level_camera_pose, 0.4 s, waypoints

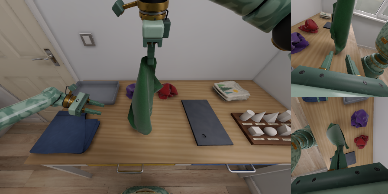R 17 158 327, 0 99 14, 0 -14 99, 2. L -234 417 318, 91 42 -1, -1 -1 -100, 39. Base. Head 0 46. Camera 597, 0 72 70, 100 0 0
R504539332500599514500486599002 L441604329591542499499499400039 B500500500 E500500

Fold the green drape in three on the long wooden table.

R504539332500599514500486599000 L442604329
